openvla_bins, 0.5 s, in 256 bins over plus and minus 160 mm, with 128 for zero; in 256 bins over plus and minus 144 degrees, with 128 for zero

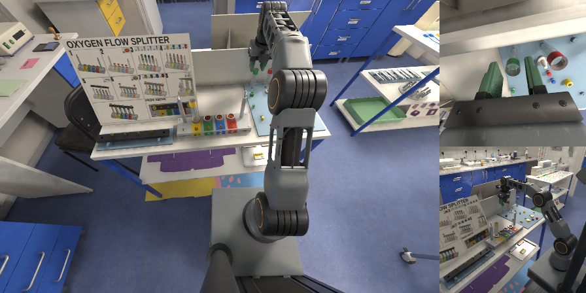R 166 -357 653, -2 36 93, 99 -10 6, 38. Base. Camera 495, 0 -52 -86

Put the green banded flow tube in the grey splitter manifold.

128 139 146 128 128 128 103 128 128 128
